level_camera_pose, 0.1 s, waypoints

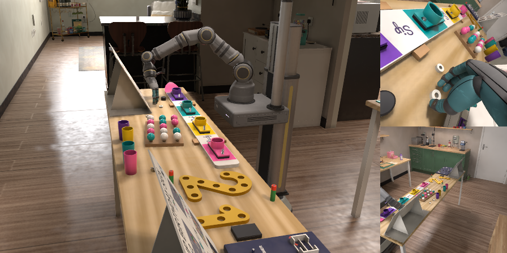R -165 569 1806, 0 100 0, 25 0 -97, 26, tips 13 20 104, 18 58 105, 3 59 105. Base. Camera 589, 1 36 93, 100 -2 0
R459642701500600500525500403026t500500500i500500500m500500500 B500500500

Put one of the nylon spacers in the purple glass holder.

R459644702499600500525500403019t500505500i500496500m500495500 B500501500
